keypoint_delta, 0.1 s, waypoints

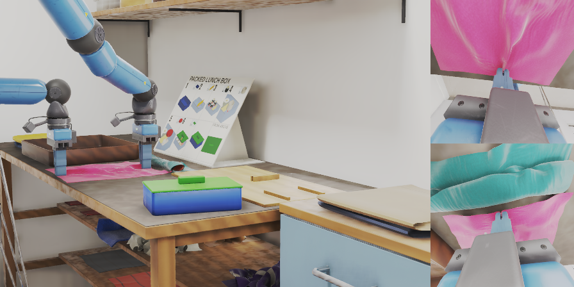R -210 330 2065, 0 100 0, 44 0 -90, 2. L -440 330 1953, 1 100 0, 44 0 -90, 2. Base. Camera 344, 0 13 99, 100 1 0

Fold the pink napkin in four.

R500492499502500497498500505 L500491500498500504502500496 B500500500
